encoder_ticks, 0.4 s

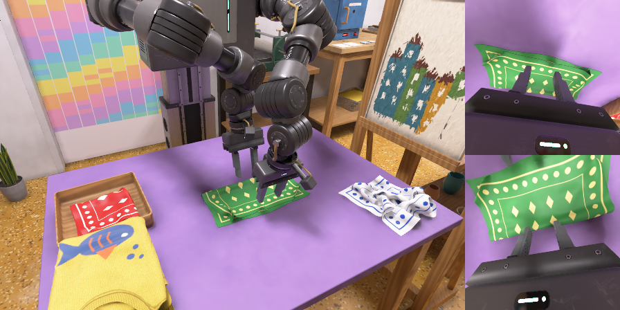R joints 88 -10 -121 107 -67 -24 26, 407 4 850, 26 1 -97, 1 -100 0, 44. L joints 87 -13 -130 52 -61 35 -19, 531 4 851, -26 -1 -97, 1 -100 0, 44. Torso joints 790. Base. Camera 1025 -343 1335, -77 37 -52, 44 90 0
3048,1939,667,3266,1285,1771,2344,44,3038,1898,567,2636,1358,2449,1829,44,790,0,0,2048

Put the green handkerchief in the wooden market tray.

3011,1935,643,3211,1314,1754,2297,44,2995,1904,588,2614,1343,2407,1802,44,790,0,0,2048
